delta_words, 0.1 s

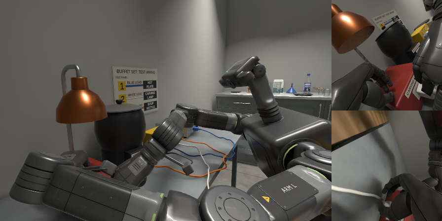R -127 333 455, -42 86 28, -56 0 -83, 27, tips 15 26 125, 24 68 125, 6 68 125, -10 40 67, -21 39 59. L -236 273 464, -12 87 49, 20 50 -84, 7, tips 16 -32 125, 24 -57 126, 6 -51 126, -10 -40 66, -21 -39 59. Base. Camera 379, 0 17 98, 100 2 0

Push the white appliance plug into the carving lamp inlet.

R left 2 down 2 away 1 tipaway 0 close 10t500505500i500495500m500495500r500500500l500500500 L down 2 tipaway 0 close 7t499494500i500506500m500501500r500499500l500500499 B500500500
